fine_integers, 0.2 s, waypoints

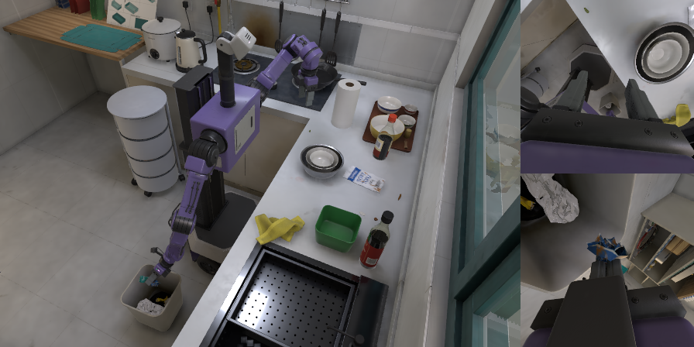R -133 -546 312, -41 -62 -66, 18 -77 61, 6. L 329 200 1052, 1 0 -100, 71 -70 1, 60. Base. Camera 688 -1099 1899, -29 65 -70, 91 42 2
-13288,-54638,31178,23758,393,-6064,605,32890,19980,105196,28956,12084,70,5957,0,0,0

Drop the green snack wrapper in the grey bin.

-13301,-54541,28876,23821,480,-5977,465,32920,20010,105158,28958,12085,71,5897,5,-1,1
